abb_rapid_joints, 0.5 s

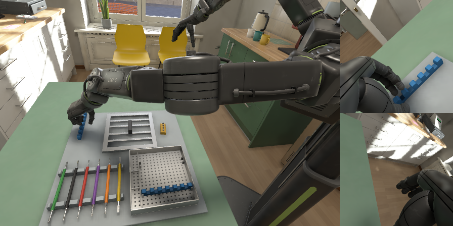R joints 132 15 -124 100 89 -57 84, 545 -12 261, 0 0 -100, 100 0 0, 81, tips 13 -10 103, 18 89 104, 3 90 105, -11 90 102, -24 88 86. L joints 93 54 -118 69 67 -42 71, 641 446 55, 6 -10 -99, -81 -59 1, 20, tips 12 -23 104, 20 -55 105, 6 -55 105, -8 -34 56, -18 -33 50. Torso joints 765. Base. Camera 170 693 481, 39 -69 -61, -83 -55 9
T_ROB_R: MoveAbsJ [132.0,14.7,-124.2,100.3,88.9,-56.8,84.5], vmax, fine, tool0;
T_ROB_R: g_MoveTo 80.6;
T_ROB_R: Set_thumb [12.5,-10.4,103.3];
T_ROB_R: Set_index [17.8,89.0,104.3];
T_ROB_R: Set_middle [3.3,89.6,105.3];
T_ROB_R: Set_ring [-10.6,89.9,102.2];
T_ROB_R: Set_little [-23.7,87.8,85.8];
T_ROB_L: MoveAbsJ [93.1,54.0,-118.2,68.8,67.0,-42.1,71.2], vmax, fine, tool0;
T_ROB_L: g_MoveTo 19.7;
T_ROB_L: Set_thumb [12.3,-23.0,104.5];
T_ROB_L: Set_index [20.1,-55.2,105.2];
T_ROB_L: Set_middle [5.5,-55.4,105.2];
T_ROB_L: Set_ring [-8.3,-34.0,55.6];
T_ROB_L: Set_little [-17.6,-33.2,50.0];
Set_torso [764.5];
Set_base [0.0,0.0,0.0];

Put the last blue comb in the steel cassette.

T_ROB_R: MoveAbsJ [132.0,14.6,-124.3,100.4,88.8,-56.7,84.7], vmax, fine, tool0;
T_ROB_L: MoveAbsJ [90.1,45.5,-116.9,56.6,69.4,-44.4,75.4], vmax, fine, tool0;
T_ROB_L: Set_thumb [12.2,-22.8,104.2];
T_ROB_L: Set_middle [5.3,-56.1,105.2];
T_ROB_L: Set_ring [-8.3,-33.8,55.0];
T_ROB_L: Set_little [-17.4,-33.2,50.1];
Set_torso [765.6];
Set_base [-0.1,-0.1,0.0];
